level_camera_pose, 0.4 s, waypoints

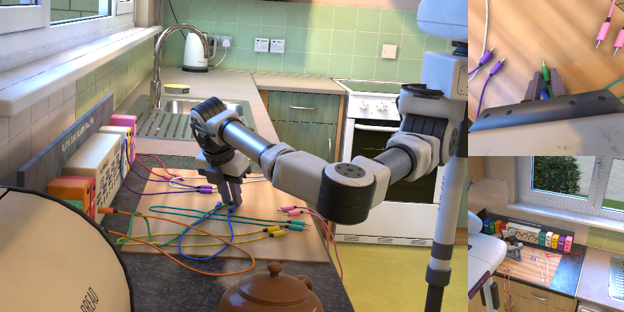R 24 433 1476, 26 88 39, 83 0 -56, 20. Base. Camera 456, 1 22 98, 100 -7 0
R506608619526588539583500444020 B500500500

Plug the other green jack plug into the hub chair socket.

R506609619526588539583500445000
